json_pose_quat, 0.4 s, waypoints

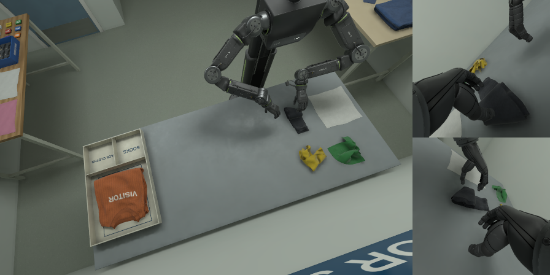R 405 -142 101, 0 0 -100, 54 84 0, 46, tips 13 11 104, 18 69 106, 3 68 105, -10 69 102, -23 71 92. L 408 38 83, 23 -4 -97, -96 14 -23, 50, tips 12 -8 104, 18 -70 105, 3 -71 105, -11 -71 102, -23 -73 92. Base. Camera 857 -624 1187, -36 3 -93, 27 96 -7
{"right": {"position": [0.405, -0.142, 0.101], "rotation": [0.000, 0.284, 0.959, 0.001], "gripper": 0.046, "thumb": [0.013, 0.011, 0.104], "index": [0.018, 0.069, 0.106], "middle": [0.003, 0.068, 0.105], "ring": [-0.010, 0.069, 0.102], "little": [-0.023, 0.071, 0.092]}, "left": {"position": [0.408, 0.038, 0.083], "rotation": [0.073, -0.650, 0.751, -0.090], "gripper": 0.050, "thumb": [0.012, -0.008, 0.104], "index": [0.018, -0.070, 0.105], "middle": [0.003, -0.071, 0.105], "ring": [-0.011, -0.071, 0.102], "little": [-0.023, -0.073, 0.092]}, "base": [0.000, 0.000, 0.000]}

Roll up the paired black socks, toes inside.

{"right": {"position": [0.405, -0.141, 0.101], "rotation": [0.001, 0.284, 0.959, 0.001], "thumb": [0.013, 0.010, 0.104], "middle": [0.003, 0.069, 0.105]}, "left": {"position": [0.396, 0.043, 0.081], "rotation": [0.090, -0.644, 0.752, -0.106], "little": [-0.023, -0.072, 0.092]}}
